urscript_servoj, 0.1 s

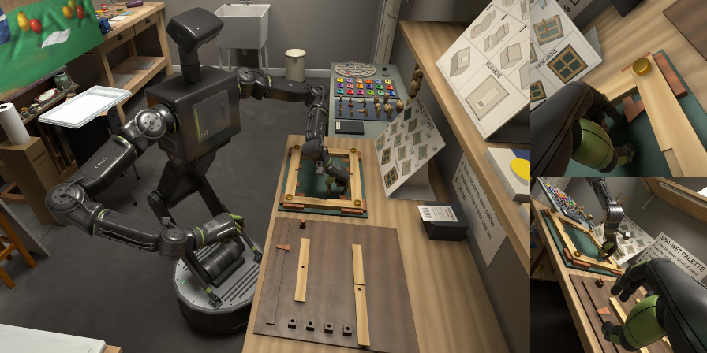R joints 41 77 -58 105 147 -52 -89, 384 -222 151, 8 50 -86, 14 85 51, 36, tips 15 22 124, 24 72 125, 6 72 125, -10 40 66, -22 39 59. L joints 64 52 -91 111 31 -85 106, 472 269 34, -1 1 -100, -79 -61 0, 18, tips 15 -23 125, 15 -70 125, 6 -43 74, -10 -41 66, -22 -39 60. Torso joints 443. Base. Camera 933 -697 926, -52 60 -61, 77 64 -3
servoj([0.7078, 1.3362, -1.0152, 1.8392, 2.5644, -0.9014, -1.5536]) # right
rq_move(160) # right
set_thumb([0.015, 0.022, 0.124]) # right
set_index([0.024, 0.072, 0.125]) # right
set_middle([0.006, 0.072, 0.125]) # right
set_ring([-0.010, 0.040, 0.066]) # right
set_little([-0.022, 0.039, 0.059]) # right
servoj([1.1249, 0.9041, -1.5942, 1.9320, 0.5369, -1.4825, 1.8495]) # left
rq_move(206) # left
set_thumb([0.015, -0.023, 0.125]) # left
set_index([0.015, -0.070, 0.125]) # left
set_middle([0.006, -0.043, 0.074]) # left
set_ring([-0.010, -0.041, 0.066]) # left
set_little([-0.022, -0.039, 0.060]) # left
set_torso([0.443])
set_base([0.000, 0.000, 0.0000])

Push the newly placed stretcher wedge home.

set_index([0.024, 0.073, 0.125]) # right
set_middle([0.006, 0.073, 0.125]) # right
set_little([-0.021, 0.039, 0.059]) # right
servoj([1.1255, 0.8971, -1.5930, 1.9276, 0.5380, -1.4851, 1.8498]) # left
set_thumb([0.015, -0.024, 0.125]) # left
set_middle([0.006, -0.043, 0.073]) # left
set_ring([-0.010, -0.041, 0.065]) # left
set_little([-0.021, -0.039, 0.060]) # left
set_base([0.000, 0.000, 0.0001])
